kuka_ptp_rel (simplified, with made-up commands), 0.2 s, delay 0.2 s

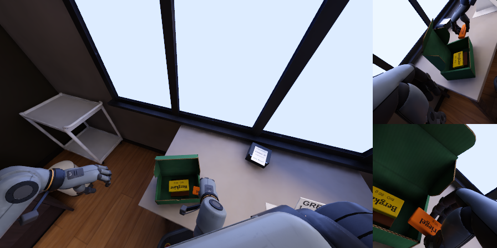R joints -39 24 -50 129 -51 -71 74, 280 -139 906, 5 -3 -100, 92 -40 6, 30, tips 17 25 123, 26 71 124, 6 71 124, -15 70 121. L joints -23 59 9 139 82 -71 -37, 369 267 1029, 0 1 -100, -40 92 1, 31, tips 16 -23 123, 26 -70 124, 6 -71 125, -15 -71 121. Torso joints 791. Base. Head -14 46. Camera 128 -20 1547, 67 -17 -72, -25 -97 0

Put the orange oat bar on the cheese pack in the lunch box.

R: PTP_REL {A1 5.92, A2 -4.98, A3 -0.70, A4 -5.74, A5 2.13, A6 -0.12, A7 -3.24}
R: GRIP(15.2)
L: PTP_REL {A1 0.07, A2 0.02, A3 -0.05, A4 0.02, A5 -0.03, A6 -0.01, A7 0.08}
